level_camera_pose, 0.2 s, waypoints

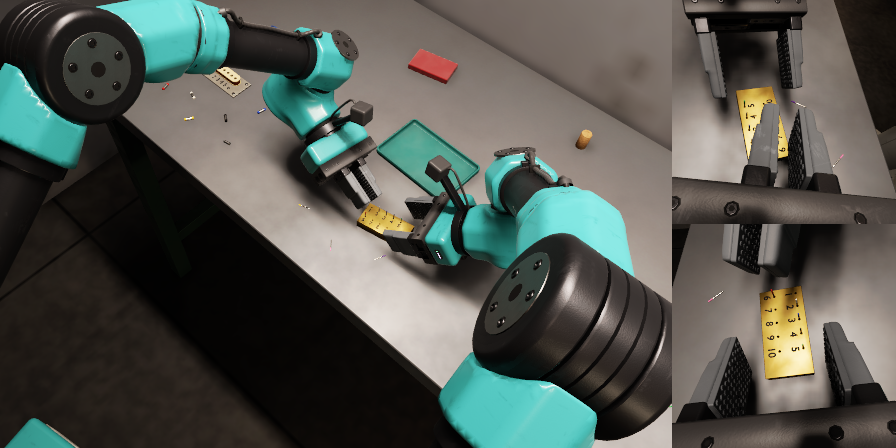R 116 779 488, -70 57 44, 53 0 85, 58. L 56 752 522, 55 42 -72, -79 -1 -61, 12. Camera 819, 1 85 53, 100 -1 0
R529695372430557544553500585058 L514688380555542428421499439012

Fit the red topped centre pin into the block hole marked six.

R531687371430557544553500585062 L512681382555542428421499439045
